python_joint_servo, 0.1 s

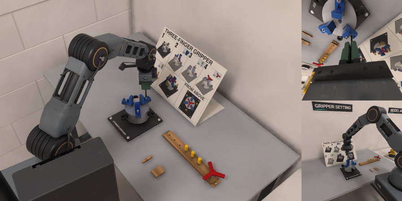R joints 64 39 89 0 52 -124, 283 -462 185, 0 0 -100, 87 -50 0, 4. Torso joints 564. Base. Camera -637 24 1162, 61 -34 -72, -49 -87 -1
arm.servo_j([1.121, 0.678, 1.551, 0.000, 0.912, -2.167])
arm.gripper.move(0.004)
torso.move(0.564)
base.move(0.000, 0.000, 0.000)

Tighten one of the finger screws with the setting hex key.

arm.servo_j([1.122, 0.681, 1.549, 0.005, 0.913, -2.155])
arm.gripper.move(0.000)
